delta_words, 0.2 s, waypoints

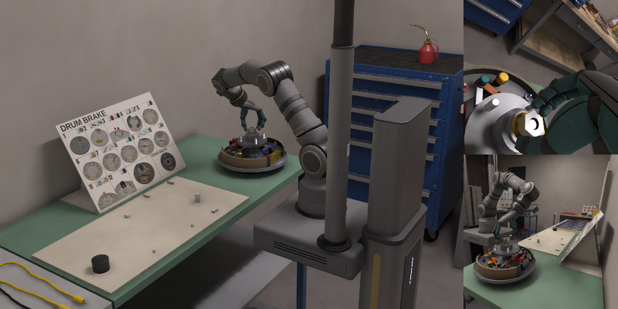R 50 686 1893, -1 100 -1, 95 1 33, 35, tips 13 16 104, 20 63 105, 6 63 105. Base. Camera 1689, -1 38 92, 100 3 0

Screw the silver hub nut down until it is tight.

R left 1 near 2 ccw 39 close 1t500500500i500500500m500500500 B500500500
